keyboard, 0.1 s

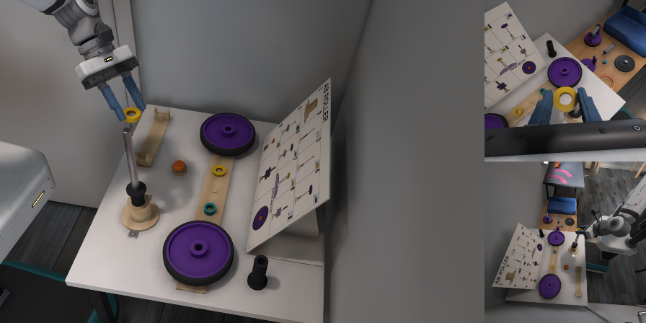R -188 607 694, 49 72 -49, -72 0 -70, 37. Camera 952, 5 73 68, 100 -7 0

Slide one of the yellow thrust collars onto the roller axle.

> a3 f6 s6 x37
